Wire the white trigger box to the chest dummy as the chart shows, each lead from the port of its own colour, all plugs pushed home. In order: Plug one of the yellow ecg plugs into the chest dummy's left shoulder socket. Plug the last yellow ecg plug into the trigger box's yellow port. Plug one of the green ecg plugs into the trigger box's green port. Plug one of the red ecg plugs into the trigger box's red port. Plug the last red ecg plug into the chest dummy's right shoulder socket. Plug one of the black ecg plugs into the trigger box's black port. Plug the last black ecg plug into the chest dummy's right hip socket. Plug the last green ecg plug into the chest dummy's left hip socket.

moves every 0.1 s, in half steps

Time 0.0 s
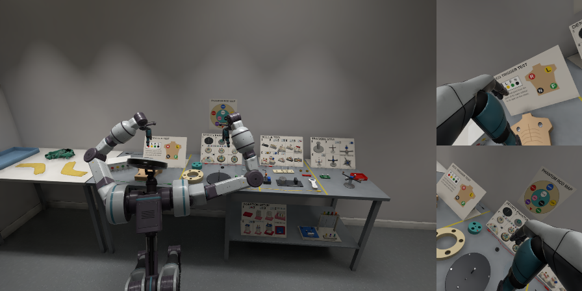C522 R515653635501600500481501598119t521487652i530630654m506630655e561691558 L353662658500600500519500402119t521514652i530370654m506370654e269674600

hold
R501494498 L501494498
R501480496e501478490 L501480496e501482496
R499464496e502458482 L501462496e503464492
R500450494502500501500e502444477 L500448494502500501500e505456491
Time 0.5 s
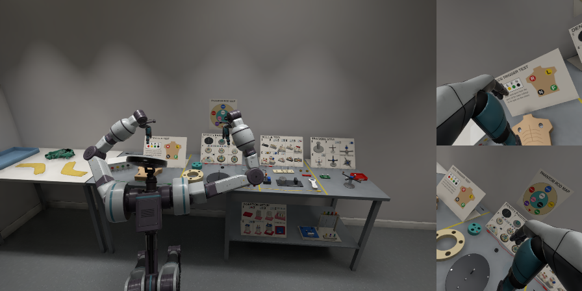C522 R515648634501600499481501598119t521487652i530630654m506630655e561686556 L353656657500600500518500402119t521514652i530370654m506370654e269669599

R499448496e502440477 L499448496e508460494
R500452500e501442479 L500452500e508460496
R499460504e501448484 L501460503e505462493
R499464504e501454485 L499466502e504466495
R499464502e501456485 L499464502e504468495
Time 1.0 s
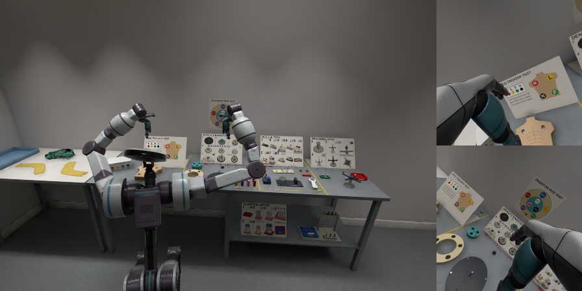C522 R515636634500600500481500598119t521487652i530630654m506630655e561671550 L353644657500600501519501402119t521514652i530370654m506370654e271659597

R500466500e503458486 L499466502e503470497
R499462502e501452484 L499464502e504468495
R499462502e501450484 L499464502e504468495
R499474502e502460488 L499476504e499472496
R501490504500500500500e503478492 L501492504498500499500
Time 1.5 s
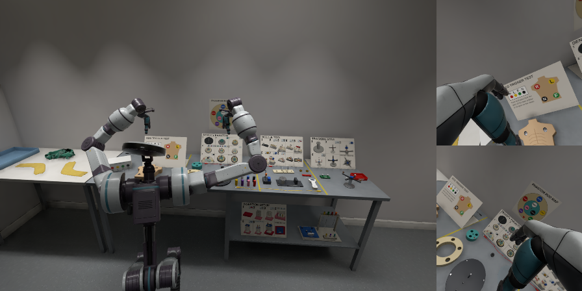C522 R515627634500600500481500598119t521487652i530630654m506630655e561658546 L353635657500600501519501402119t521514652i530370654m506370654e272650596

hold
hold
R499500502
hold
L499498497
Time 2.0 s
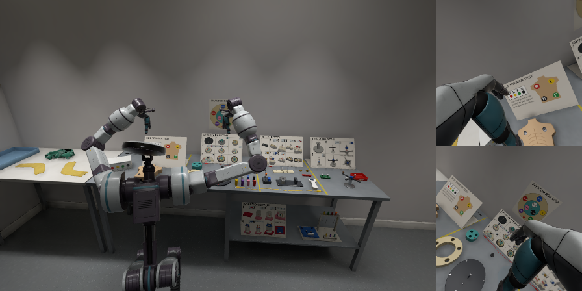C522 R515627635500600500481500598119t521487652i530630654m506630655e562658546 L353636658500600500519500402119t521514652i530370654m506370654e272650596

B500499500
B499498500
B498496499
B498494499
B497492499
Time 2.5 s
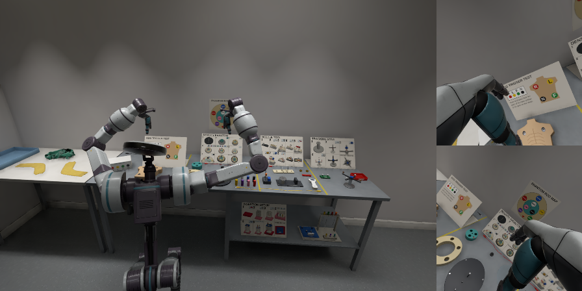C522 R517627634500600500482500598119t521487652i530630654m506630655e563657545 L355636658500600500518500402119t521514652i530370654m506370654e274650596

B497491498
B496489498
B495488498
B495486498
B494484497
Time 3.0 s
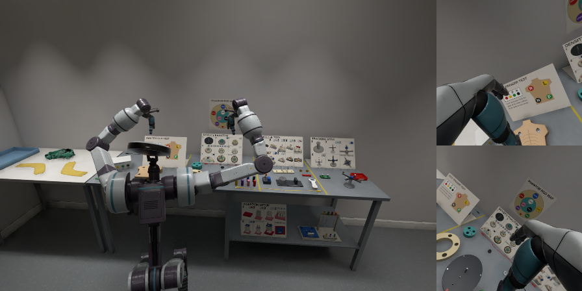C522 R525627632500600500482500598119t521487652i530630654m506630655e570657543 L363636657500600500518500402119t521514652i530370654m506370654e281650596

B493482497
B493481497
B493480496
B492478496
B491476496
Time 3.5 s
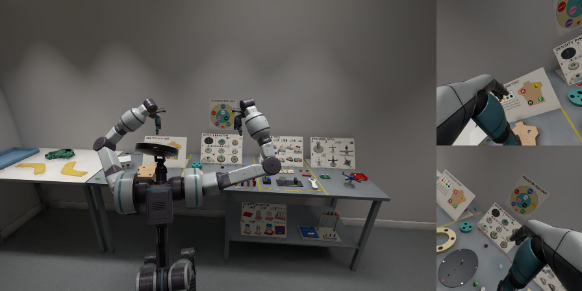C522 R539627629500600500484500599119t521487652i530630654m506630655e582657539 L377636655500600500516500401119t521514652i530370654m506370654e294650596

B491475496
B490474495
B489472495
B489471495
B489470495
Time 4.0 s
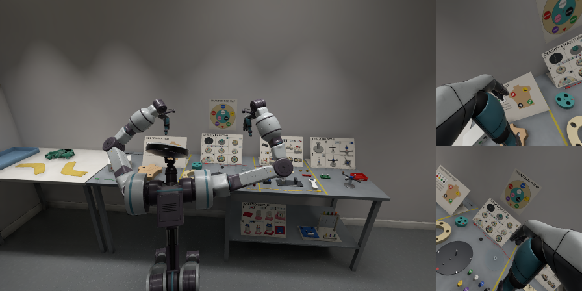C522 R557627623500600500485500599119t521487652i530630654m506630655e598657533 L396636653500600500514500401119t521514652i530370654m506370654e311650595

B489469495
B488468495
B487467494
B487465494
B487464494
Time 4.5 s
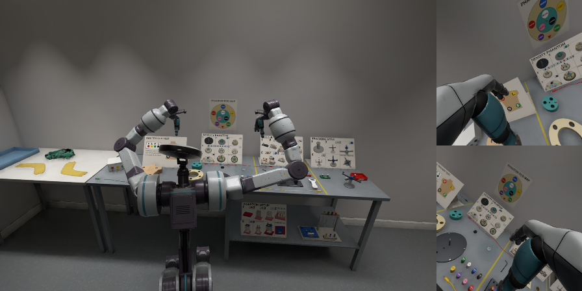C522 R578627616500600500487500599119t521487652i530630654m506630655e617657526 L418636650500600500512500401119t521514652i530370654m506370654e332650593

B486464494
B486463493
B486462493
B486462494
B485461494
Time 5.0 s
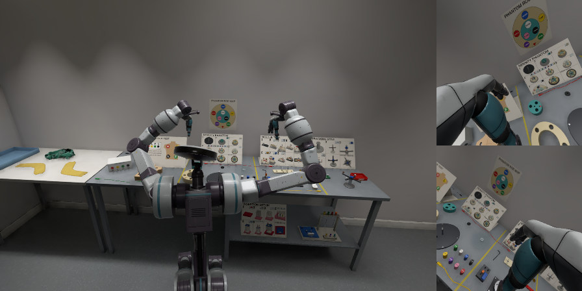C522 R603627608500600500490500599119t521487652i530630654m506630655e639657517 L443636645500600500510500401119t521514652i530370654m506370654e355650591

B485460493
B485460493
B485460493
B485459493
B485459493
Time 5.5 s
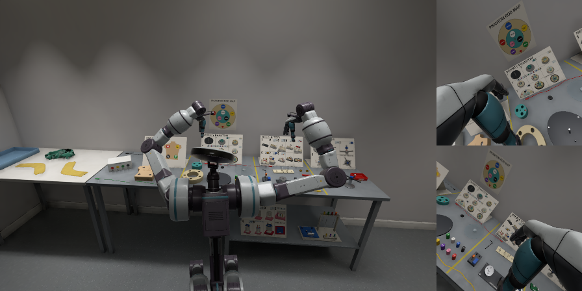C522 R629627599500600500493500600119t521487652i530630654m506630655e663657506 L470636640500600500507500400119t521514652i530370654m506370654e381650588

B484459493
B484459493
B485459493
B485459493
B484459493
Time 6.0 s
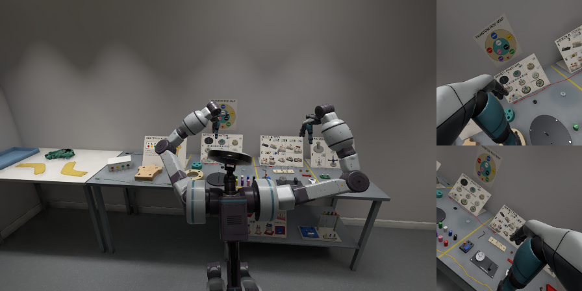C522 R655627589500600500495500600119t521487652i530630654m506630655e687657495 L498636634500600500505500400119t521514652i530370654m506370654e407650585

B484459493
B485459493
B485459493
B485460493
B485461493
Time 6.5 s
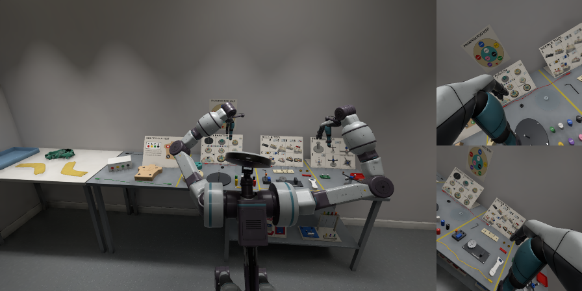C522 R681627578500600500498500600119t521487652i530630654m506630655e710657484 L525636627500600500502500400119t521514652i530370654m506370654e432650580

B486461493
B486462493
B486463494
B486463494
B486464494
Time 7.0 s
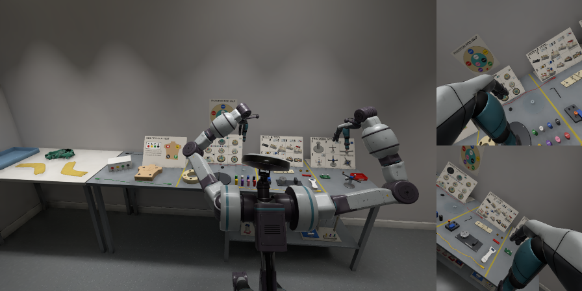C522 R704627567500600500500500600119t521487652i530630654m506630655e731657472 L549636620500600500500500400119t521514652i530370654m506370654e456650576

B487465494
B487466494
B488467494
B488468494
B489469495
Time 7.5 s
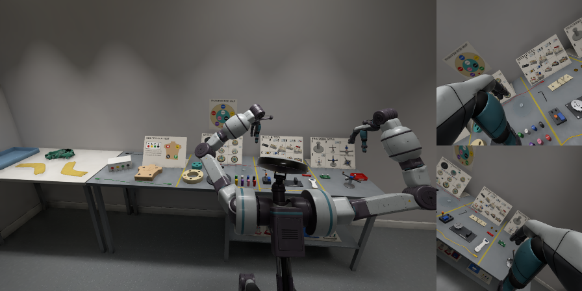C522 R725627557500600500503500600119t521487652i530630654m506630655e750657461 L571636614500600500497500400119t521514652i530370654m506370654e477650571

B489470495
B489472495
B490473495
B490474496
B491475496
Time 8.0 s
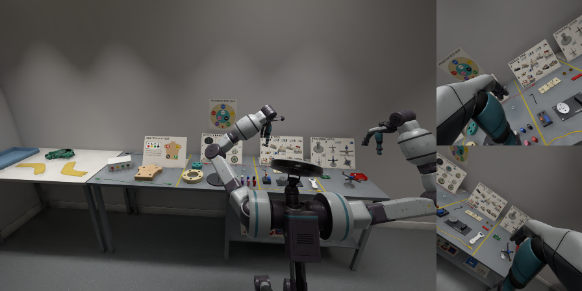C522 R742627548500600500504500600119t521487652i530630654m506630655e765657452 L589636608500600500496500400119t521514652i530370654m506370654e495650567

B491477496
B492479496
B493480497
B493482497
B494483497
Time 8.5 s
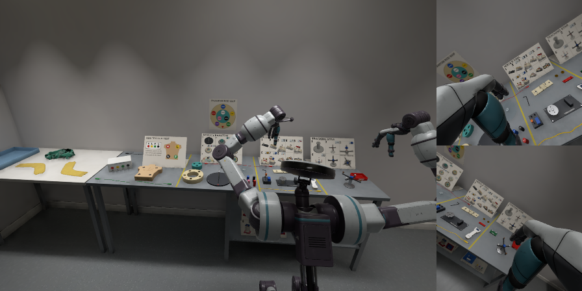C522 R754627542500600500506500600119t521487652i530630654m506630655e777657445 L602636604500600500494500400119t521514652i530370654m506370654e508650563

B494485497
B495486498
B496488498
B496490498
B497492498
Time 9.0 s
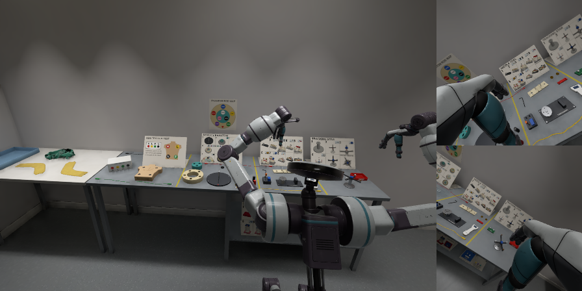C522 R761627538500600500506500600119t521487652i530630654m506630655e784657441 L610636601500600500493500400119t521514652i530370654m506370654e516650561

B498493499
B498495499
B498497500
hold
hold
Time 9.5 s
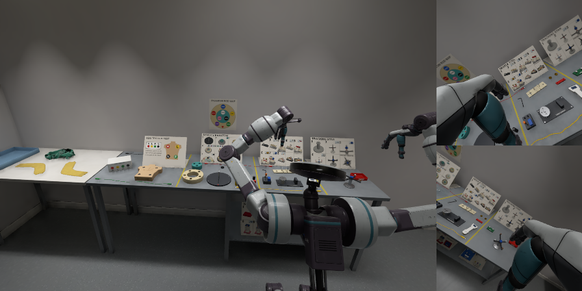C522 R763627537500600500507500600119t521487652i530630654m506630655e786657439 L612636600500600500493500400119t521514652i530370654m506370654e518650560

hold
hold
hold
hold
hold
hold
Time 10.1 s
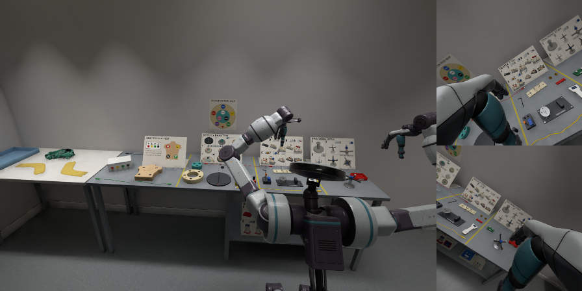C522 R763627537500600500507500600119t521487652i530630654m506630655e786657439 L612636600500600500493500400119t521514652i530370654m506370654e518650560

hold
Li499500500m500503500
Li497500500m500524497
Li494500500m501558479
Li493500499m502566450
Lm502544446
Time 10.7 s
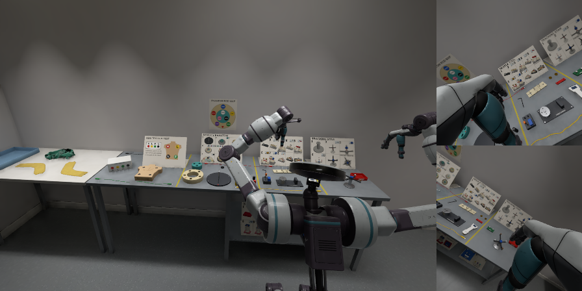C522 R763627537500600500507500600119t521487652i530630654m506630655e786657439 L612636600500600500493500400092t521514652i524372654m507430630e518650560

Lm502516464
hold
Lm500501496
Li500501500
L519518500500504500500t500496501i500505500e497494497
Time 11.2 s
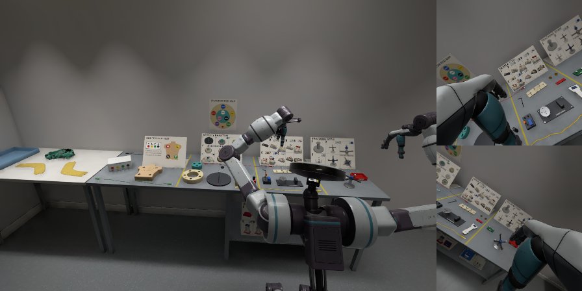C522 R763627537500600500507500600119t521487652i530630654m506630655e786657439 L612636600500600500493500400082t521514652i522376655m508446593e518650560

L545542499501508498500t500493501i500507500e496488494
L569564496499512497500t500490501i499506499e494472487
L585580498499514496500t500490500i500506498e502482494
L592588496500516494500t500490500i500507499e523514514
L594594497498518493500t500490500i500508500e537538528
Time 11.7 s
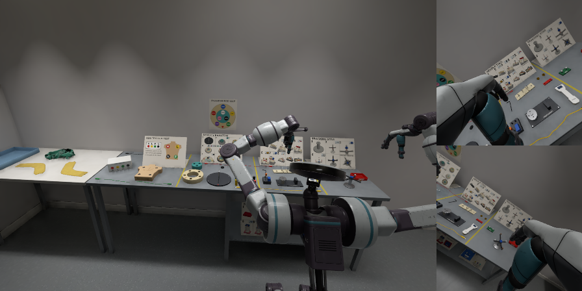C522 R763627537500600500507500600119t521487652i530630654m506630655e786657439 L630653599502600500482500402062t522499653i522389654m508446593e520647560

L596596499498518495500t500490500i500510496
L596594499498516495500t500491498i501510490
L595596495500516494500t501490492i502509485
L593596494500516494500t502489484i503508485e550556528
L593596494499516496500t502490483i502509491e551552524
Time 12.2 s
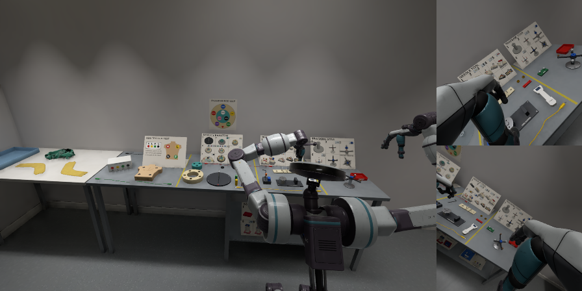C522 R763627537500600500507500600119t521487652i530630654m506630655e786657439 L656678599505600497468499405035t523482645i524406639m508446593e534660569

L590596495499514496500t501492489i501509497e556550521
L582588496499512496500t500492495i501510500e551548518
L569578496499510496500t500491498i501505500
L563572496499510496500t500492499i501505499
L560570497501510496500t500494500i500503500
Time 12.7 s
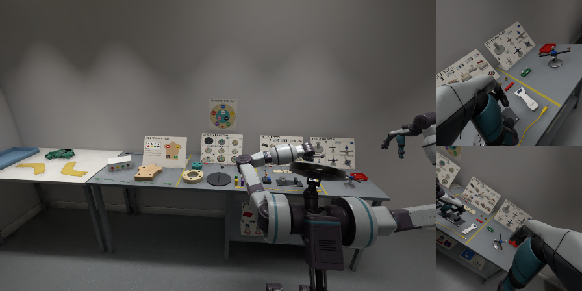C522 R763627537500600500507500600119t521487652i530630654m506630655e786657439 L676701598507600495457499410016t524468633i526418635m508446593e548673573

L558570497501508496500t500499500i500503500
L556574496499506496500t500499500e536540506
L556574496499506497500t500498500
L553572495501506498500t500501500i500501500
L543564498t501498499i501503499m500500498
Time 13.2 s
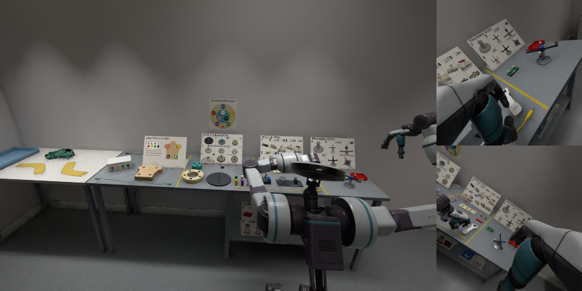C522 R763627537500600500507500600119t521487652i530630654m506630655e786657439 L692720598508600494451499413011t524465633i526421635m508446593e559684575

L533556497501502498500t500499500i500500499m500499500
L520534498t500499500i500501500e513516500
Lt500499501i500499501m500500501
Lt500499500i500499501
L498500499
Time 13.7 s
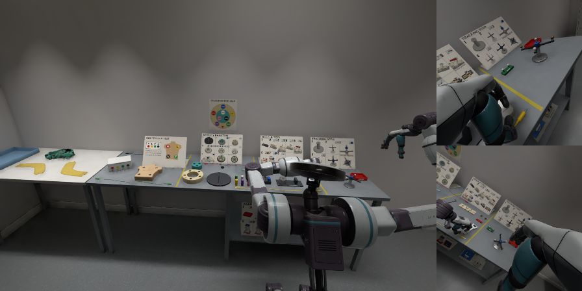C522 R763627537500600500507500600119t521487652i530630654m506630655e786657439 L696728597509599495451500413010t524464634i526421635m508446593e562688575

hold
hold
hold
hold
L508520494500496500500
L518540489501494498500
